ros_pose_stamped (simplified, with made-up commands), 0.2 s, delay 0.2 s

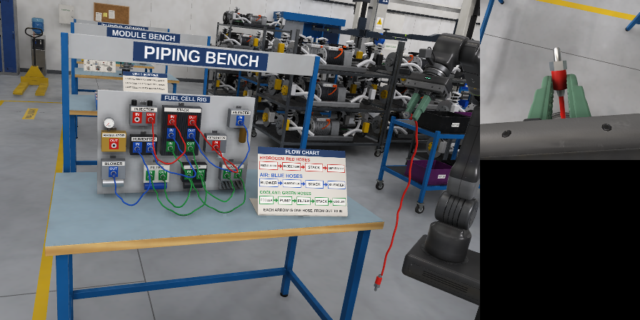R 182 430 580, 13 54 -83, 97 -24 0, 15. Base. Camera -123 1642 753, 56 -78 -30, -79 -61 11
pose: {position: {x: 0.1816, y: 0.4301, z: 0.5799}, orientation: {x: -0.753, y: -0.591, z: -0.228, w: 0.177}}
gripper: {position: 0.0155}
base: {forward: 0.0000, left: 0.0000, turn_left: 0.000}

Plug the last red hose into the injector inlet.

pose: {position: {x: 0.1811, y: 0.4298, z: 0.5802}, orientation: {x: -0.753, y: -0.591, z: -0.228, w: 0.177}}
gripper: {position: 0.0000}
base: {forward: 0.0039, left: 0.0090, turn_left: -0.008}
